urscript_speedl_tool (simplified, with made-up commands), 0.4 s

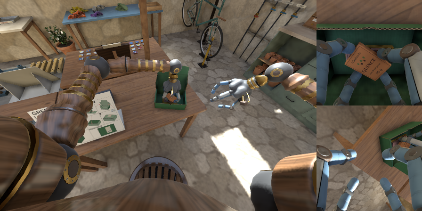R 383 542 421, -47 87 17, -33 -35 88, 80, tips 0 -50 179, 50 0 179, 0 50 179, -49 0 179. L 98 674 544, 0 100 -1, -76 -1 -65, 54, tips 0 36 178, 52 0 178, 0 -37 178, -48 1 178. Base. Camera 1541, 0 83 56, 100 0 0

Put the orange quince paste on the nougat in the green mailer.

right: speedl(in_tool([0.000, 0.000, 0.000, 0.00, 0.00, 0.00]), a=5)
right: rq_move(151)
right: set_thumb([0.000, 0.000, 0.000])
right: set_index([0.000, 0.000, 0.000])
right: set_middle([0.000, 0.000, 0.000])
right: set_ring([0.000, 0.000, 0.000])
left: speedl(in_tool([-0.002, -0.001, 0.046, 0.00, 0.00, 0.00]), a=5)
left: rq_move(205)
left: set_thumb([-0.001, 0.012, 0.005])
left: set_index([0.023, 0.001, 0.008])
left: set_middle([-0.002, -0.017, 0.008])
left: set_ring([-0.021, -0.005, 0.008])
set_base([0.000, 0.000, 0.000])
